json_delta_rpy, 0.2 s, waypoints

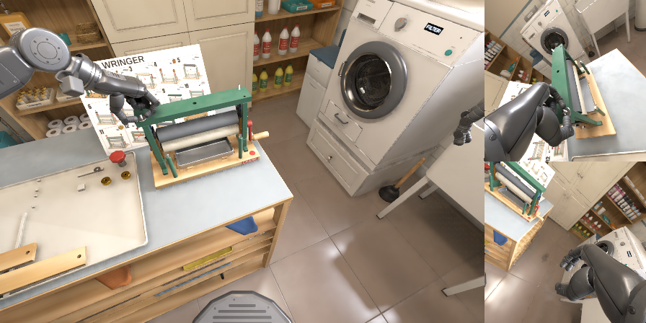R 328 -406 1164, 0 0 -100, 94 35 0, 33, tips 15 23 125, 24 70 126, 6 71 126, -10 40 66, -21 39 60. L 512 256 1071, 0 0 -100, -59 81 -1, 8, tips 17 -30 107, 18 -62 108, 6 -45 64, -10 -42 57, -21 -42 52. Base. Head 0 50. Camera 71 -1 1437, 64 0 -77, 0 -100 0

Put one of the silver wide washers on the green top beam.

{"right": {"position": {"x": 0.3, "y": 0.1, "z": 0.0}, "rotation": {"roll": -0.1, "pitch": -0.1, "yaw": 0.0}, "grip": 0.35, "thumb": {"thumb_x": 0.1, "thumb_y": 0.1, "thumb_z": 0.0}, "ring": {"ring_x": 0.0, "ring_y": 0.1, "ring_z": -0.3}, "little": {"little_x": -0.1, "little_y": 0.4, "little_z": -0.4}}, "left": {"position": {"x": 0.0, "y": 0.3, "z": -0.4}, "grip": 0.09, "thumb": {"thumb_x": 0.0, "thumb_y": 1.0, "thumb_z": 0.0}, "index": {"index_x": 0.0, "index_y": -1.0, "index_z": 0.0}, "middle": {"middle_x": 0.0, "middle_y": -0.1, "middle_z": 0.0}, "ring": {"ring_x": -0.3, "ring_y": 0.6, "ring_z": -0.1}, "little": {"little_x": 0.8, "little_y": 0.8, "little_z": 0.5}}}
